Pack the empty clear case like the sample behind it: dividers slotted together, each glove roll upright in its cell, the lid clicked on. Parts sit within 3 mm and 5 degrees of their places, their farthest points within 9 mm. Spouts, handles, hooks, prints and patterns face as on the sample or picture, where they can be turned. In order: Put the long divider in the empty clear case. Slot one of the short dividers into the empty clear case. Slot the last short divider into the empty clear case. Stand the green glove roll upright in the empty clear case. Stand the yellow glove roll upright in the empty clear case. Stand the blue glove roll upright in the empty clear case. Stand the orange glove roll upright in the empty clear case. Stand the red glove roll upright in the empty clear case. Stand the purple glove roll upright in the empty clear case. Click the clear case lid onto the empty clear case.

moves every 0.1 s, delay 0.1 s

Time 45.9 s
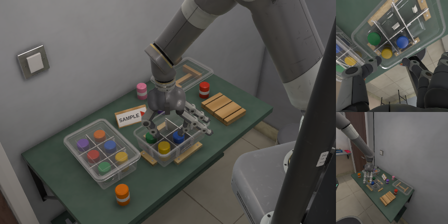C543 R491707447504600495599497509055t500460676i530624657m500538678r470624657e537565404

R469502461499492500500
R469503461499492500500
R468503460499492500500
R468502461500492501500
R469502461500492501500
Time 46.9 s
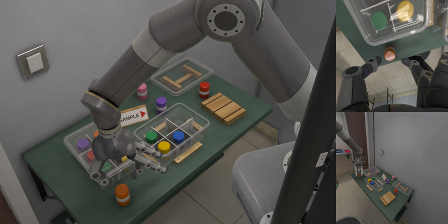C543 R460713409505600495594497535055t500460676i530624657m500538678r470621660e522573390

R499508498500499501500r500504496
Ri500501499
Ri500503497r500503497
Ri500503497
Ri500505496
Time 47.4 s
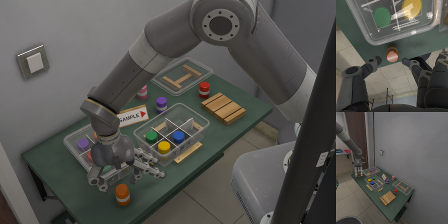C543 R460715408505600495593498536055t500460676i530621660m500538678r470620661e521574390

Rr500503497
R501504500t500505500i500504496m500494500r500505495
R502513500r500505495
R501515500m500494500
R501510500t500505500m500494500
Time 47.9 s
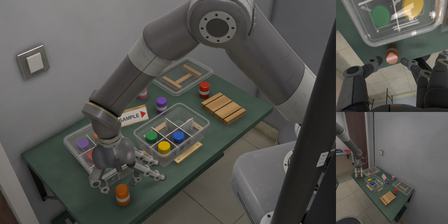C543 R460719408505600495593497536046t500464676i530620661m500533678r470619662e519575391

R501504500t500505500m500494500
R501501500t500505500m500494500
Rt500505500m500494500
Rt500501500m500497499
Ri500502498m500496498r500503497
Rt500501499i500501499r500502499
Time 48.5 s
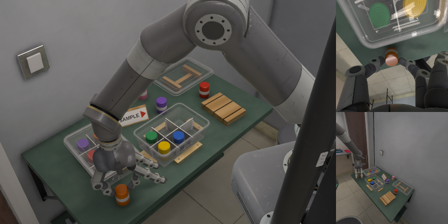C543 R461720408505600495593498536036t500468676i530620661m500528679r470619662e518576391

R500496500i500501499r500501499
R500489500i500501499m500498499r500501499
R502478503500499500500
R507466508500497500500m500498500r500497502
R515464517500492500500
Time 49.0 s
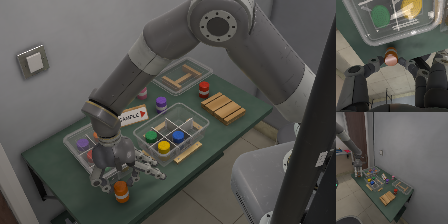C543 R461713409505600495593498537037t500467676i530616664m500527678r470619662e524571391

R524472528500485500500r500497502
R530481536500481500500m500497499r500498502
R532487539500480500500
R533489539500480499500
R533490539500480499500i500503498r500500499
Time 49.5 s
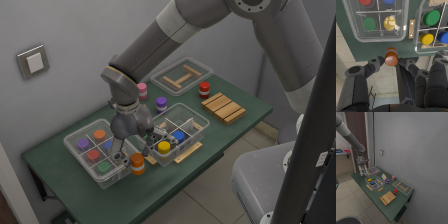C543 R476700427505600496577499564037t500467675i530616665m500527678r470616665e538563398

R533490539501479500500r500502498
R534490540501479500500r500501499
R533489539500480499500r500499501
R533489540500480499500
R533490539500479499500
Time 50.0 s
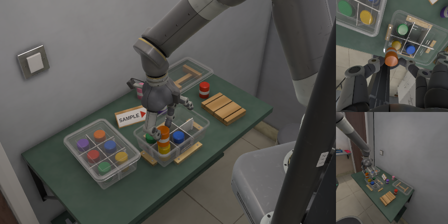C543 R495695449506600499545498589037t500467675i530619662m500527678r470616664e549559405

R533490540501479499500
R532493538501480499500
R530498536500481499500
R524512529500485499500
R515530518501491499500
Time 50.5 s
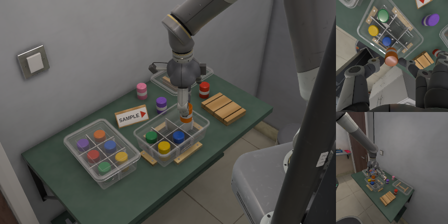C543 R512692470506600501509498600037t500467675i530619662m500527678r470614665e554559412

R507543509501496499500
R502547503
R500540500
R500527499
R500515498
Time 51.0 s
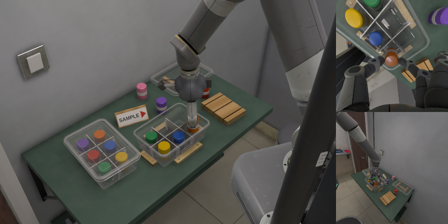C543 R515714474508600502503498600037t500467675i530619662m500527678r470614665e544567423

hold
hold
hold
R500500500
R500501500m500498500
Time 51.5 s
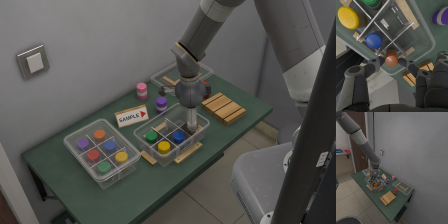C543 R515716473507600503503497600037t500467675i530619662m500527678r470614665e543568423

R500505501t500501500m500499500
R499508501t500499500m500501500
R499506501t500497500m500502500
Rt500496500m500503500
R500499499t500495500m500505500
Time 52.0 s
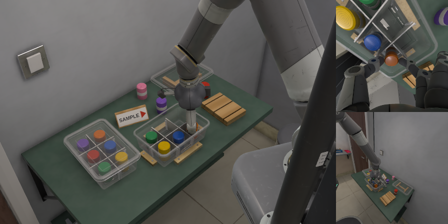C543 R515719474507600503503497600039t500466676i530619662m500529678r470614665e542569425

R500497500t500492500i500503498m500510500r500505496
R500492500t500491500i500504496m500508500r500508494
R501486501500499500500t500497500i500504496m500505500r500508493
R503478507500495501500i500505496m500501500r500506495
R505475516499490501500i500505496
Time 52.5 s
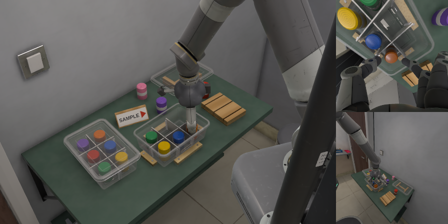C543 R515714474507600503501497600056t500459675i530619662m500538678r470621660e546566422

R508484530499483500500r500505496
R510496542499476500500i500504496
R512503548499472501500i500502498r500502498
R514506548499471501500
R514506548500471501500
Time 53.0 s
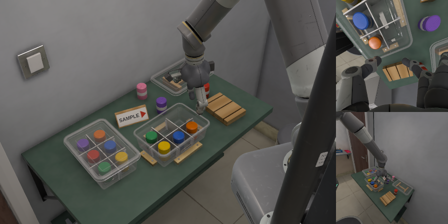C543 R520709494504600503461499592055t500459675i530624657m500538678r470625657e552570434

R513506548501472501500
R513506548501471501500
R513505547501471501500
R512505544501474501500
R510505539502477501500
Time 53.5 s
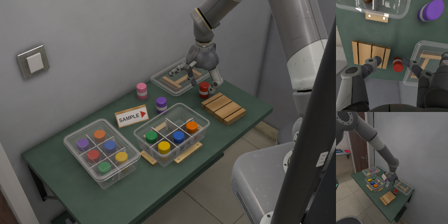C543 R527712521501600505418498557055t500459675i530625657m500538678r470625657e561580452

R507506526502484501500
R504506513501492500500
R501504505
hold
hold
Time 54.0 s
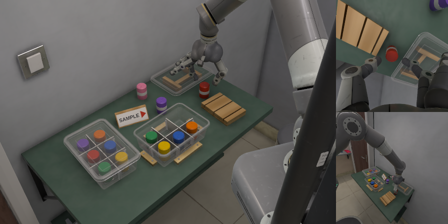C543 R530715531499600506408497539055t500459675i530625657m500538678r470625657e563585457

hold
hold
R500508499t500504501m500496500
R500515499m500495500
R500514500t500505500m500495500
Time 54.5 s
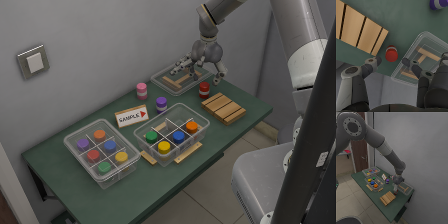C543 R530717531499600506408497539052t500461676i530625657m500536678r470625657e563586458

R500507500t500505500m500495500
R500502500t500506500m500495500
Rt500505500m500495500
Rt500505500m500495500
Rt500505500m500495500
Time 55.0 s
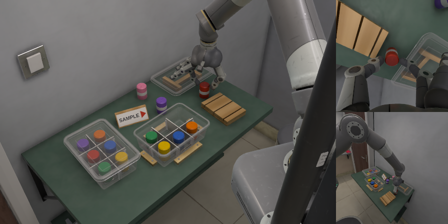C543 R530720531499600506408497539038t500468676i530625657m500529678r470625657e562587459

Rt500502499m500498499r500499501
R500499499t500502499i500496504m500496499r500496504
R500492500i500494505r500494505
R499483499500499500500
R496470494500498500500
R491463485500497500500i500496503m500497499r500496503
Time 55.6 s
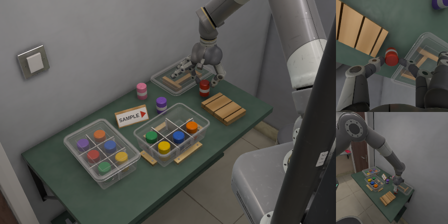C543 R530715530499600506408497538036t500469676i530619662m500528678r470619662e563583455

R483467473500495500500
R476477463500493500500
R472485458499492500500
R471489456499491500500
R471490455499491500500
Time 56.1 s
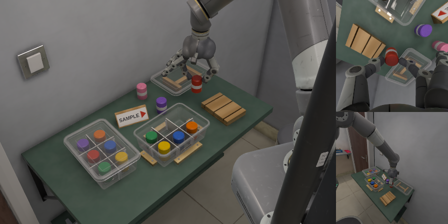C543 R518701512498600506404496527036t500469676i530616664m500528678r470616664e562571441

R470490455499492500500
R471490456500492500500
R471490456500491500500
R471491456499491500500
R472495457499492500500
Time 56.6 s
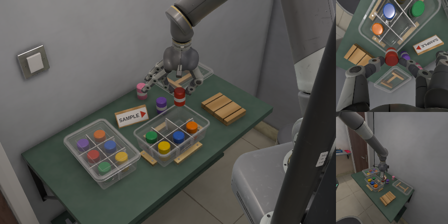C543 R501695487497600506401496510036t500469676i530616664m500528678r470616664e558564428

R478510466500493500500
R484526476500495500500
R492539488
R498544496499499500500
R500535500
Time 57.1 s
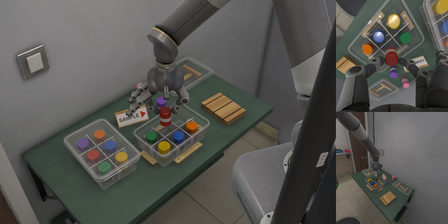C543 R492708473497600505400497501036t500469676i530616664m500528678r470616664e550569431

R500522501
R501510500
hold
hold
hold
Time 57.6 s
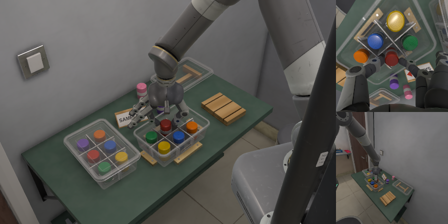C543 R492716473497600505400497500036t500469676i530616664m500528678r470616664e548572434

hold
R499504500t500501500m500498500
R499509500t500499500m500499500
Rt500498500m500502500
Rt500497500m500503500
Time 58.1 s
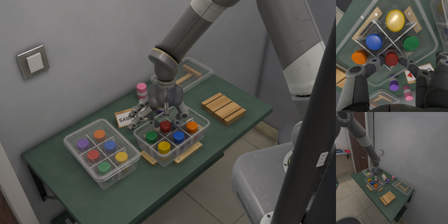C543 R492718473497600505400497500037t500468676i530616664m500528678r470616664e546573435

Rt500496500m500505500
R500498500t500493500i500502498m500508500r500502498
R500492500i500506496r500506496
R500485502i500507494m500507500r500507494
R499478508i500506495m500503500r500506495
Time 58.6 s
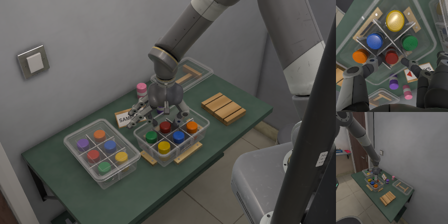C543 R492715474496600505400496500052t500461676i530620661m500537678r470620661e548571434

R498475518i500504497r500504497
R497483532i500503498r500503498
R495495543
R494502549
R494505550
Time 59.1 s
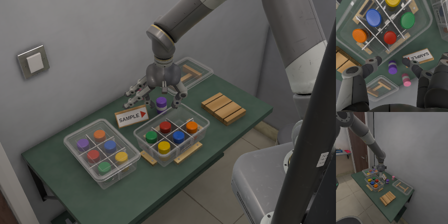C543 R490708492497600505400497500054t500460676i530624657m500538678r470624658e550575440

R495507544
R496510536
R498513522r500501499
R499514508
R499508501
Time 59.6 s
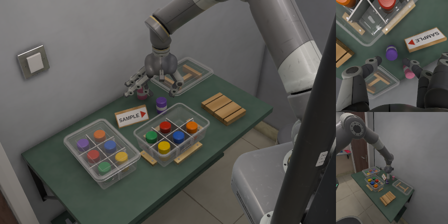C543 R488714509497600504400497500054t500460676i530624658m500538678r470623658e547585451

Ri500501499
Rr500502498
hold
R500501500t500504500m500495500
R501508500t500505500r500502498
R501515499t500505500m500495500
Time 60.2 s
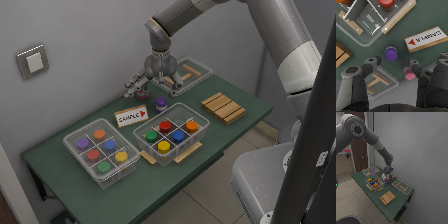C543 R488715509496600505400496500051t500461676i530623658m500536678r470623659e546586451

R500514499t500505500m500494500r500502498
R500507500t500505500m500495500
Rt500505500m500495500
Rt500505500m500495500
R500500500t500501500m500499500
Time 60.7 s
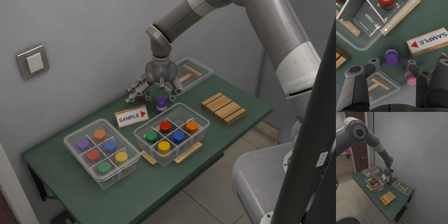C543 R488720508496600505400496500037t500468676i530623658m500529679r470622659e545588452

Rt500502499i500499500m500496498r500501499
Ri500498502r500499500
R500499500t500503499i500498502m500495499r500499501
R500494500r500499500
R501486500i500499500r500501499
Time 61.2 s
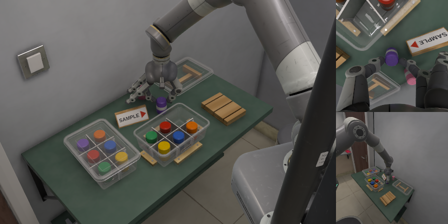C543 R488719508496600505400496500036t500468676i530620661m500528678r470619662e546587452

R501474499
R502464497r500496503
R508461488i500496503
R515463479
R521471471
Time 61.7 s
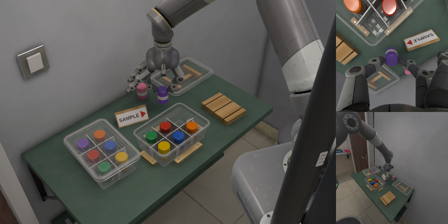C543 R491701503496600506400496500036t500468676i530616664m500528678r470615665e552576443

R524481466
R523490465
R522499468
R517515477
R510530487
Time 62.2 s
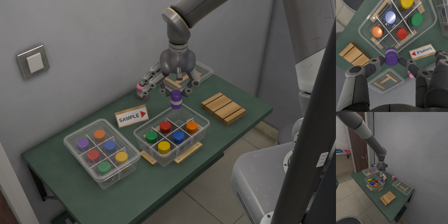C543 R503698486496600506400496500036t500468676i530614665m500528678r470615665e560565431

R503539495
R501539499
R500529500
R500517499
R500507500
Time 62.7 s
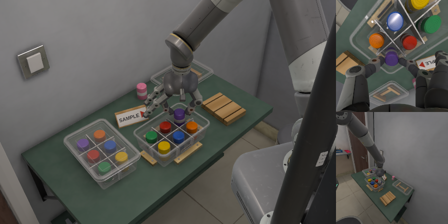C543 R504716485497600505400497500036t500468676i530614665m500528678r470615665e555571439

hold
hold
hold
hold
R500505500m500497499
R500509500t500501500m500499500
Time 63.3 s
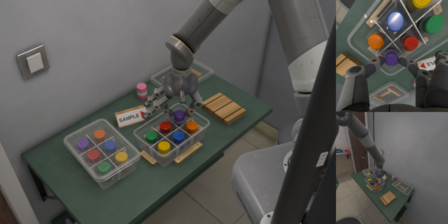C543 R504716485496600505400496500036t500468676i530614665m500528678r470615665e554572439

R500507500t500499500m500501500
Rt500498500m500502500
R500499500t500496500m500504500
R500497500t500495500m500505500
R500493500t500494500i500505496m500508500r500505496
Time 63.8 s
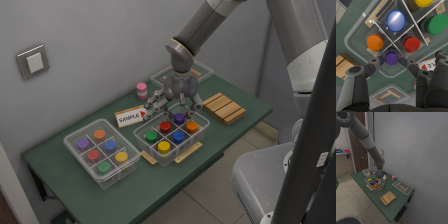C543 R504718485496600505400496500042t500466676i530614665m500531678r470615665e554573440

R500486501500499500500i500507494r500507494
R500475504499496499500i500508494r500508494
R501466508497492498500i500506495r500506495
R501466509497491497500t500499500i500504497
R501472508497492498500
